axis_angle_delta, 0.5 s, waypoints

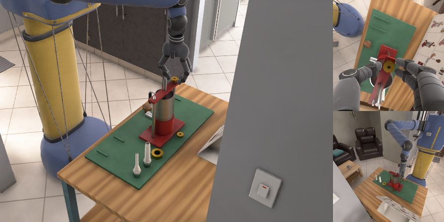R 855 -127 1141, 1 2 -100, 95 30 1, 34, tips 0 -29 177, 15 27 178, -15 27 178. Base. Camera 1561 -1262 2030, -42 65 -63, 82 57 5

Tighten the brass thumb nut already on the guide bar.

position: 0.1 -0.2 -0.1; rotation: 0.00 0.00 1.00 56.0; gripper: 3.6; thumb: 0.0 0.0 0.0; index: 0.0 0.1 0.0; middle: 0.0 0.1 0.0
base: 0.0 0.0 0.0
